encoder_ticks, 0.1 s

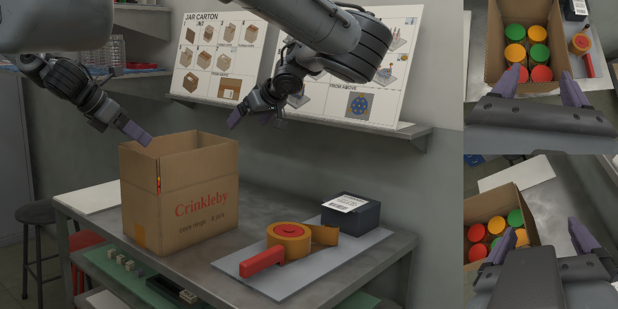R joints 54 41 -62 82 -44 0 54, 634 -128 297, 41 65 -64, 85 -53 0, 94. L joints 74 45 -121 134 3 -58 -94, 386 48 289, 62 -42 -67, -56 -83 0, 70. Torso joints 662. Base. Camera -473 -568 525, 88 39 -26, 40 -91 1
2661,2519,1338,2977,1551,2050,2666,94,2894,2561,667,3568,2087,1388,974,70,662,0,0,2048

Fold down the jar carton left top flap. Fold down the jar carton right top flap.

2661,2519,1338,2977,1551,2050,2666,94,2894,2560,668,3567,2085,1388,976,70,662,-23,-28,2113
